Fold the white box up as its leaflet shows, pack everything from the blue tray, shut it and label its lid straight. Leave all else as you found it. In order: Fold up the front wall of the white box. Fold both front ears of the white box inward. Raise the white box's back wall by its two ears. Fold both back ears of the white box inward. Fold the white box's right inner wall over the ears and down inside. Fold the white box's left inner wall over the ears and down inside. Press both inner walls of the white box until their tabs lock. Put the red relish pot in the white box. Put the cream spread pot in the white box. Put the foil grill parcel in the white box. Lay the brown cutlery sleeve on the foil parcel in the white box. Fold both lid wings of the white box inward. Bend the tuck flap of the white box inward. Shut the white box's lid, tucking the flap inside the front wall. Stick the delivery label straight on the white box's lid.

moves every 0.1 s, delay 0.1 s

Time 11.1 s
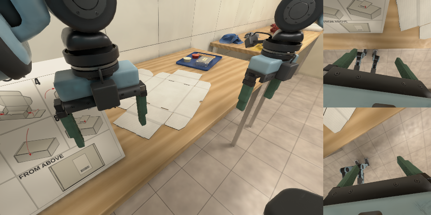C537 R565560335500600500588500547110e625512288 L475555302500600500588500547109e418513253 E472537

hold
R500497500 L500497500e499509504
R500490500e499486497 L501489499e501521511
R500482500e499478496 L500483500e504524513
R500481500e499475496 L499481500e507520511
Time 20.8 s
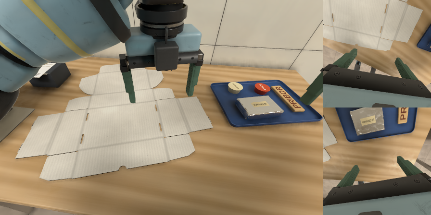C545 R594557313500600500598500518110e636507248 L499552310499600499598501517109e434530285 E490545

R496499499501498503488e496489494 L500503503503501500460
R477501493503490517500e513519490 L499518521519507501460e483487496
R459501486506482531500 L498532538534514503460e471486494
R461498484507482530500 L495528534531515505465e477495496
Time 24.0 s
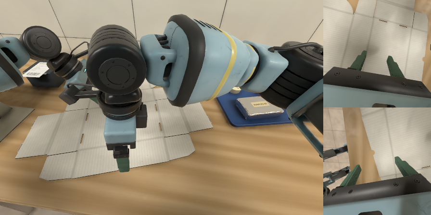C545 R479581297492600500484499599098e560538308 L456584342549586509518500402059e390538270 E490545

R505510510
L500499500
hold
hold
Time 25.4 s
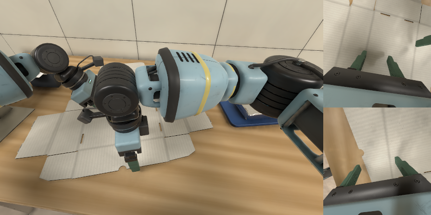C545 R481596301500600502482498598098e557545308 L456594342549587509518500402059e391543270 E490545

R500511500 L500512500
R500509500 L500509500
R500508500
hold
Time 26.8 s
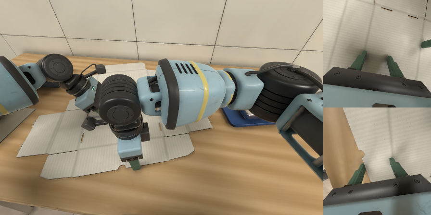C545 R481600301499600503482497598069e558547308 L456599343550586509518500402059e391546271 E490545

R499498504486500497500
R499496504482500496500
R499495504480501496500
R499494505477501496500e489506498
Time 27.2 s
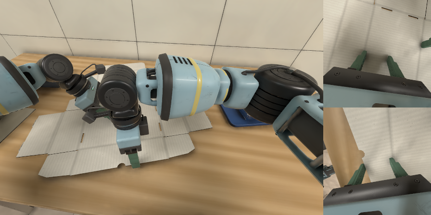C545 R481598301503599486482514597069e556549308 L456599343550586509518500402059e391546271 E490545

R499493506475501495500e485504497
R499493506473501495500e479500497
R499493507472501495500e475496496
R499493507473501495500e471497494
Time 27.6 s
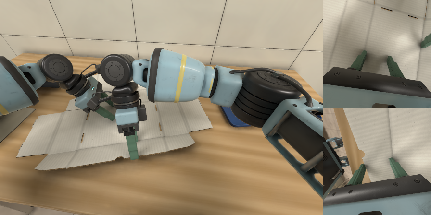C545 R481594302509588453484548586069e549550307 L456599343550586509518500402059e391546271 E490545

R499493506476500495500e469498491
R499495504485500497500e478498493
R499498502
hold
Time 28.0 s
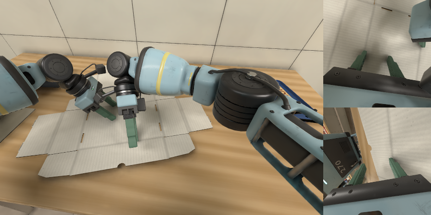C545 R481591304513567427488574566067e538549304 L456599343550586509518500402059e391546271 E490545

hold
hold
hold
R499501502
hold
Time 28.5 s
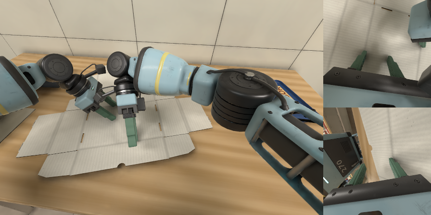C545 R480591305513566427488575565067e538549304 L456599343550586509518500402059e391546271 E490545

hold
hold
R500497499511500502531 L500497500
R500494497522500504500 L500483500
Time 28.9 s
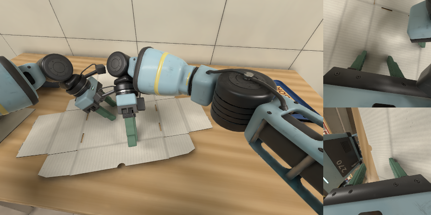C545 R480591305513568428488574567067e537549304 L456599343550586509518500402059e391546271 E490545

R501491496527500505500 L500473501
R500492495531500506500e530467505 L500481500e501488502
R500493496534501507500e529463502
R500496497536500507500 L500500500
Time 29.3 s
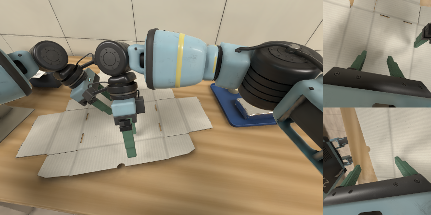C545 R480588303507593463484537591098e550537307 L456591342549587509518500402059e391542271 E490545

R500498497535500506500
R500501497522500504500
hold
hold
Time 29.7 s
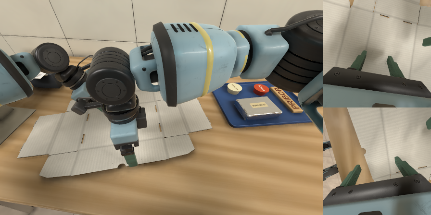C545 R480588302499600503483497598098e557527307 L456592343549586509518500402059e391542271 E490545

hold
hold
hold
R501500499
R501500498
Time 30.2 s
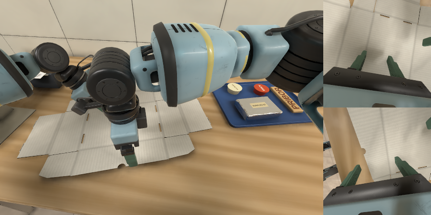C545 R480588302499600503483497598098e557527306 L456592343549586509518500402059e391542271 E490545

hold
hold
hold
R500509500 L499508498
R500519499 L499515497
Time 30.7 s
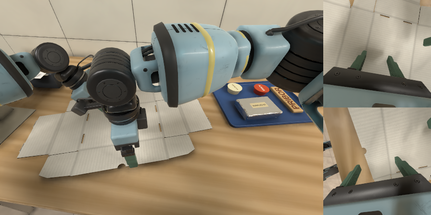C545 R481588301499600502483498598098e557527306 L456592343549586509518500402059e391542271 E490545

R500523499 L499517498
R500521500 L499513499
R500519500 L500511499
R500515499 L500509500
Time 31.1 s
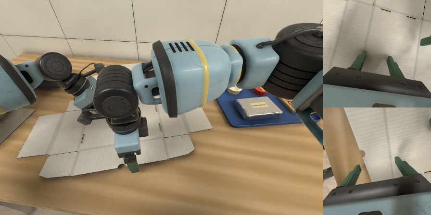C545 R481597301500600502483498598098e557532307 L456599342549587509518500402059e390545270 E490545

R500511500
R500509500
L500504500
R500506501
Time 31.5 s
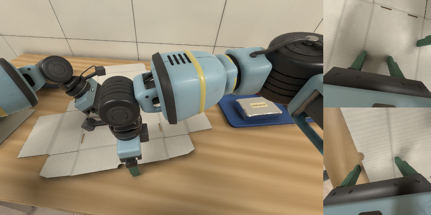C545 R481601301499600502483498598098e556534308 L456600342550586509518500402059e390547271 E490545

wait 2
R500505501501500500469 L500506500
L500508500
L500509500
L499510502500500501500
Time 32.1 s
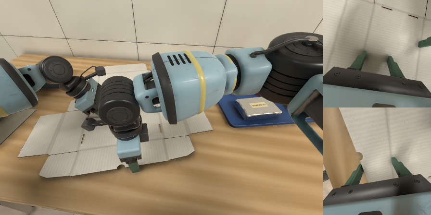C545 R480601301499600503483497598076e556534308 L456600342550586509518500402059e390547271 E490545

hold
R500505502498500499500
R500502502492500498500 L499510501
R500499502485500497500
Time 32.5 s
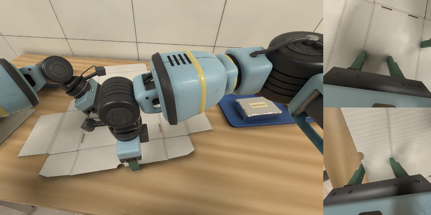C545 R480601301499600503483497598070e556534308 L456600342550586509518500402059e390547271 E490545

R500497502481500496500
R500496503479500496500
R500495503476500496500
R500494504474500495500
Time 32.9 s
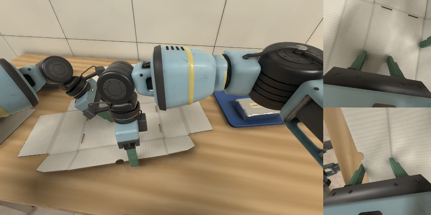C545 R480597301504597476483525595069e555538308 L456600342550586509518500402059e390547271 E490545

R500493504472500494500
R500493505471501494500e474516495
R500493506472501495500
R499494506475500495500
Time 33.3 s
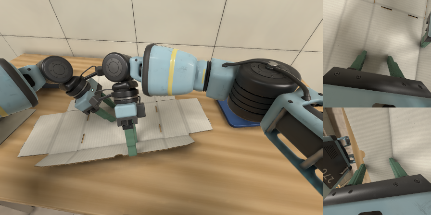C545 R480593303511579440486561578067e546545307 L456600342550586509518500402059e390547271 E490545

R499495503484500497500
hold
R500500501
hold
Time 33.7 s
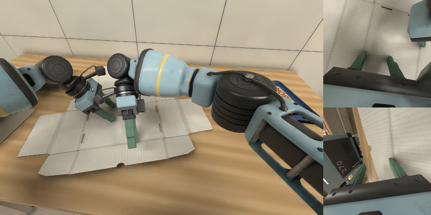C545 R480592304513566426489575565067e538550304 L456600342550586509518500402059e390547271 E490545

hold
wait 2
R499501502
R499501503
hold
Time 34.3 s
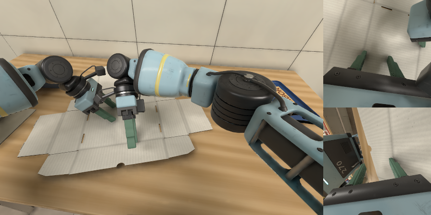C545 R480592304513566426489575565067e537550304 L456600342550586509518500402059e390547271 E490545

hold
hold
R499499502513500502531e515479506 L500510501500500501520
R500496503525500504500
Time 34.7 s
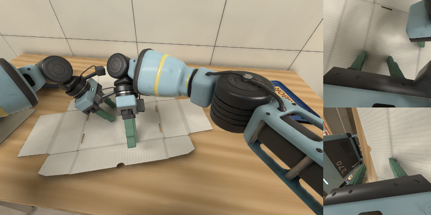C545 R480592305513568428489574567067e537550304 L456600342550586509518500402059e390547271 E490545

R501493504530501506500e532462509
R501496501531501506500e532468505
R501499497533500506500e529471502
R501501493534500506500
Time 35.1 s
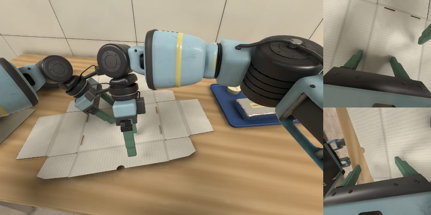C545 R480590304506593465485535592098e550535307 L456600342550586509518500402079e390547271 E490545

R501504492537500506500
R501510490542500506500
R500511492536499506500 L500510498
R499507498521499505500
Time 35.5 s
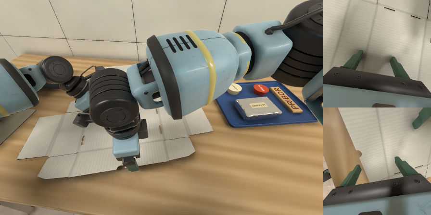C545 R481594301497598522484478596098e555523306 L456600343550586509518500402079e390547271 E490545

R499503508508500502500
R498502514502500500500e499498499
R497497516
R497487517
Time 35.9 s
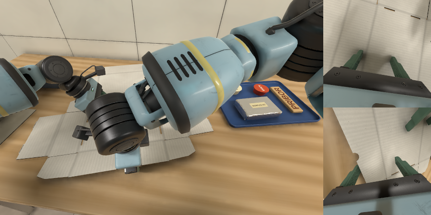C545 R480594303495594533484466593099e553520305 L456600343550586509518500402078e390547271 E490545

R497480520
R497478523
R496479527
R495482533
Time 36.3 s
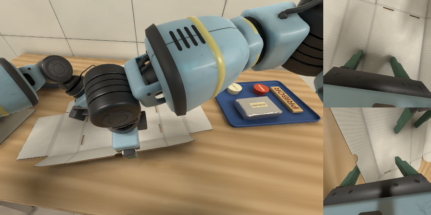C545 R479586310495594533484467593099e555517304 L455600343550586509518500402078e390547271 E490545

R495488536
R494495538e497501500
R495502537
R495510534
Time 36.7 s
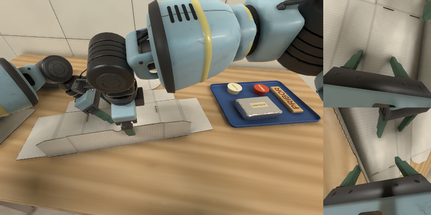C545 R477582324495594533484467593098e555517304 L455600343550586509518500402078e390547271 E490545

R497515528
R498516521
R499514514
R500511510
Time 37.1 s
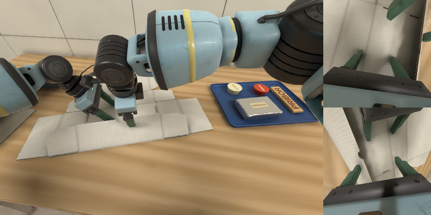C545 R475587333494594533485467593098e553522305 L456600343550586509518500402078e390547271 E490545

R501506506
R502497500
R503487492 L498501495499497503500
R504477484 L493481490498490506500
